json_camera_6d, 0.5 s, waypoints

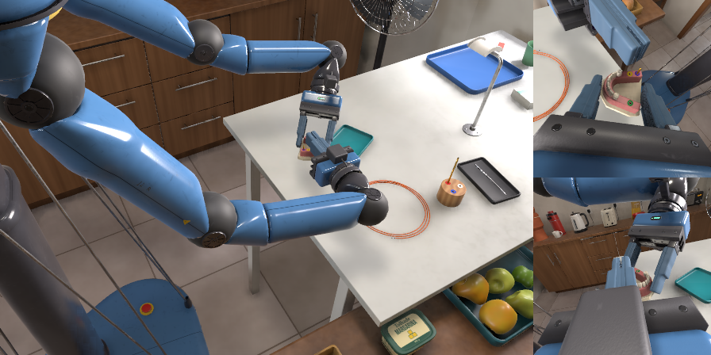R 104 -87 1039, -44 -65 63, 90 -30 32, 1. L 112 -79 1096, -21 97 -10, -97 -19 16, 57. Base. Camera 1736, 1 -70 -71
{"right": {"position": [0.104, -0.087, 1.039], "rotation": [0.019, -0.702, -0.712, 0.900, -0.299, 0.318], "gripper": 0.001}, "left": {"position": [0.112, -0.079, 1.096], "rotation": [-0.138, -0.129, -0.982, -0.969, -0.188, 0.161], "gripper": 0.057}, "base": [0.000, 0.000, 0.000]}

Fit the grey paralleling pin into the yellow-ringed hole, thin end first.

{"right": {"position": [0.104, -0.080, 1.048], "rotation": [0.019, -0.702, -0.712, 0.900, -0.299, 0.318], "gripper": 0.000}, "left": {"position": [0.112, -0.079, 1.096], "rotation": [-0.138, -0.129, -0.982, -0.969, -0.189, 0.161], "gripper": 0.047}, "base": [0.000, 0.000, 0.000]}
